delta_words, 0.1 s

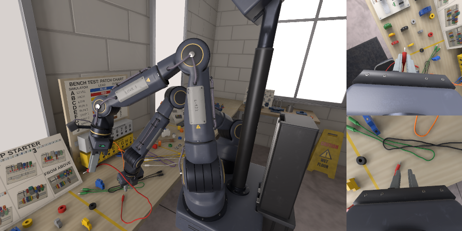R -196 607 676, -21 94 27, 78 0 62, 20. L -268 368 502, -25 96 -15, -52 0 85, 11. Base. Camera 679, 1 32 95, 100 -4 0

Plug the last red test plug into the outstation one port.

R left 7 down 8 near 5 tipaway 1 cw 8 L right 0 close 11 B500500500
